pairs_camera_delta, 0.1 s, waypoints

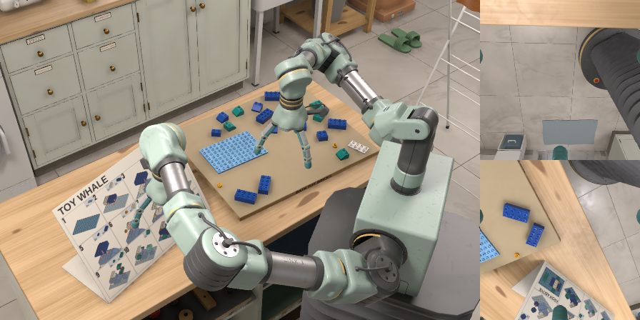R 129 -34 1627, 0 73 68, -38 63 -68, 142, tips 0 -82 147, 71 41 147, -71 41 147. L -159 138 1392, -1 73 68, 38 -63 68, 142, tips 0 82 147, 71 -41 147, -71 -41 147. Base. Camera 2253, 1 -73 -68

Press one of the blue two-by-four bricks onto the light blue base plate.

R: position x=+0 y=+0 z=-1 rotation rx=+0.1 ry=-0.1 rz=+0.1 | L: rotation rx=+0.0 ry=-0.1 rz=+0.1 | base forward=+6 left=-16 turn_left=+5.9
